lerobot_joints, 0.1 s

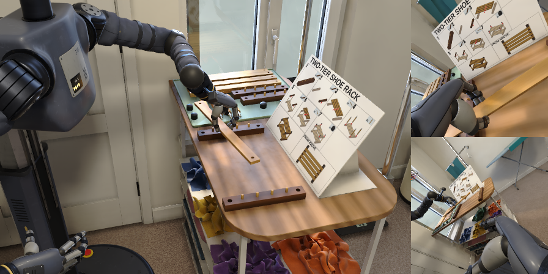R joints -46 21 51 106 119 -99 -9, 164 -347 106, -20 95 -24, 98 17 -14, 96, tips 15 -12 123, 21 106 124, 4 106 125, -13 107 122, -28 104 102. L joints 60 41 -77 117 30 -102 100, 507 180 98, 1 0 -100, -85 -53 -1, 28, tips 15 -22 124, 24 -64 126, 7 -65 125, -10 -43 56, -22 -41 51. Torso joints 767. Base. Camera 587 -968 806, -10 83 -55, 99 12 -1
{"right_j1.pos": -46.1, "right_j2.pos": 21.0, "right_j3.pos": 51.0, "right_j4.pos": 106.3, "right_j5.pos": 118.9, "right_j6.pos": -98.6, "right_j7.pos": -8.6, "right_grip.pos": 100, "right_thumb_x.pos": 14.9, "right_thumb_y.pos": -12.0, "right_thumb_z.pos": 123.1, "right_index_x.pos": 21.1, "right_index_y.pos": 105.6, "right_index_z.pos": 124.2, "right_middle_x.pos": 4.0, "right_middle_y.pos": 106.3, "right_middle_z.pos": 125.3, "right_ring_x.pos": -12.5, "right_ring_y.pos": 106.7, "right_ring_z.pos": 121.6, "right_little_x.pos": -28.2, "right_little_y.pos": 104.4, "right_little_z.pos": 102.2, "left_j1.pos": 60.3, "left_j2.pos": 41.0, "left_j3.pos": -77.1, "left_j4.pos": 116.9, "left_j5.pos": 30.2, "left_j6.pos": -101.7, "left_j7.pos": 99.9, "left_grip.pos": 29, "left_thumb_x.pos": 15.1, "left_thumb_y.pos": -21.5, "left_thumb_z.pos": 124.4, "left_index_x.pos": 23.7, "left_index_y.pos": -64.5, "left_index_z.pos": 125.6, "left_middle_x.pos": 6.6, "left_middle_y.pos": -64.7, "left_middle_z.pos": 125.4, "left_ring_x.pos": -10.1, "left_ring_y.pos": -42.5, "left_ring_z.pos": 56.1, "left_little_x.pos": -21.8, "left_little_y.pos": -41.2, "left_little_z.pos": 50.8, "t1.pos": 767.0, "forward.pos": 0.0, "left.pos": 0.0, "turn_left.pos": 0.0}

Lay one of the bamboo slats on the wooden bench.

{"right_j1.pos": -46.1, "right_j2.pos": 21.0, "right_j3.pos": 51.0, "right_j4.pos": 106.3, "right_j5.pos": 118.9, "right_j6.pos": -98.6, "right_j7.pos": -8.6, "right_grip.pos": 100, "right_thumb_x.pos": 14.9, "right_thumb_y.pos": -12.0, "right_thumb_z.pos": 123.1, "right_index_x.pos": 21.1, "right_index_y.pos": 105.6, "right_index_z.pos": 124.3, "right_middle_x.pos": 3.9, "right_middle_y.pos": 106.3, "right_middle_z.pos": 125.3, "right_ring_x.pos": -12.6, "right_ring_y.pos": 106.7, "right_ring_z.pos": 121.6, "right_little_x.pos": -28.2, "right_little_y.pos": 104.3, "right_little_z.pos": 102.2, "left_j1.pos": 61.1, "left_j2.pos": 34.5, "left_j3.pos": -79.7, "left_j4.pos": 113.5, "left_j5.pos": 28.1, "left_j6.pos": -99.4, "left_j7.pos": 97.1, "left_grip.pos": 14, "left_thumb_x.pos": 15.9, "left_thumb_y.pos": -29.9, "left_thumb_z.pos": 123.1, "left_index_x.pos": 22.8, "left_index_y.pos": -60.0, "left_index_z.pos": 123.9, "left_middle_x.pos": 6.3, "left_middle_y.pos": -61.9, "left_middle_z.pos": 123.7, "left_ring_x.pos": -10.5, "left_ring_y.pos": -42.0, "left_ring_z.pos": 56.7, "left_little_x.pos": -21.4, "left_little_y.pos": -41.2, "left_little_z.pos": 50.8, "t1.pos": 766.8, "forward.pos": -0.3, "left.pos": 0.0, "turn_left.pos": 0.0}
